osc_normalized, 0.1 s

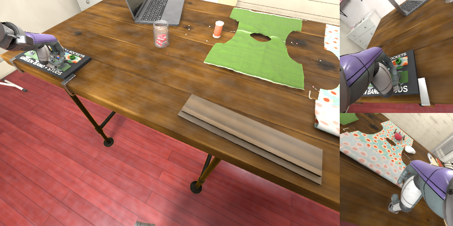R 296 -551 80, 0 -1 -100, 93 -36 0, 19, tips 17 23 106, 17 71 108, 6 43 74, -10 40 66. L 537 464 17, 4 0 -100, -99 -11 -4, 0, tips 17 -39 105, 20 -50 106, 6 -44 67, -10 -41 60. Base. Head 11 55. Camera 181 14 357, 56 11 -82, 20 -98 0

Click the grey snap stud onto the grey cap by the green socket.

[0.000, 0.000, 0.000, 0.000, 0.000, 0.000, 0.60, 0.000, 0.000, 0.000, 0.000, 0.000, 0.000, 0.000, 0.000, 0.000, 0.000, 0.000, 0.000, 0.001, 0.000, 0.048, 0.000, 0.000, 0.000, 0.86, 0.000, 0.038, 0.002, -0.004, -0.044, 0.000, 0.000, 0.006, 0.010, 0.000, 0.001, 0.008, 0.000, 0.000, 0.000, 0.000, 0.000]
